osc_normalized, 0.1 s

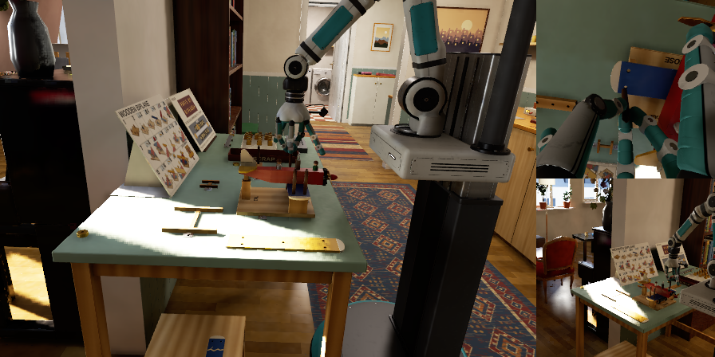R 425 -62 150, 0 0 -100, 71 71 0, 6, tips 0 -11 146, 100 -32 140, 6 9 147, -7 9 147, -100 -33 140. Base. Camera 514 1087 455, -1 -94 -34, -100 0 4

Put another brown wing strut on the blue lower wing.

[0.000, 0.001, -0.013, 0.028, 0.000, 0.000, 1.00, 0.000, 0.000, 0.000, 0.000, 0.000, 0.000, 0.000, 0.000, 0.000, 0.000, 0.000, 0.000, 0.000, 0.000, 0.000, 0.000, 0.000, 0.000]
